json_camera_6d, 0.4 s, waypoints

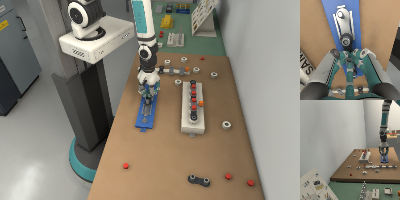R -6 -31 1078, 0 72 69, -33 -65 68, 11, tips 0 -14 146, 12 -4 143, 7 10 146, -9 11 146, -15 -5 146. Base. Camera 1620, 0 -72 -69
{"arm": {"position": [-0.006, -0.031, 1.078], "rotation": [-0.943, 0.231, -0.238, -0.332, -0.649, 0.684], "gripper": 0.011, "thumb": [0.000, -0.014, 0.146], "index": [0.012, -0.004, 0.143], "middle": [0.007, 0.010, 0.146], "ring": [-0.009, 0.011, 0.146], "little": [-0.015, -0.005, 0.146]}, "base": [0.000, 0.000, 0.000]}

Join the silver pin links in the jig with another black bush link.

{"arm": {"position": [-0.006, -0.024, 1.085], "rotation": [-0.943, 0.231, -0.238, -0.332, -0.649, 0.685], "gripper": 0.001, "thumb": [-0.001, 0.006, 0.132], "index": [-0.005, 0.000, 0.132], "middle": [-0.008, -0.006, 0.132], "ring": [0.004, -0.009, 0.130], "little": [0.011, 0.001, 0.128]}, "base": [0.000, 0.000, 0.000]}
